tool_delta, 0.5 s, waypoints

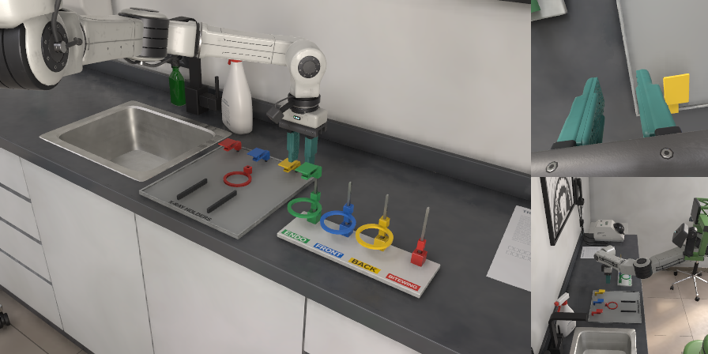R 86 546 1043, 0 100 0, -81 0 59, 33. Base. Camera 647, 0 50 87, 100 -1 0

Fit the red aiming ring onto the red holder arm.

R499659541500501500500 B500500500
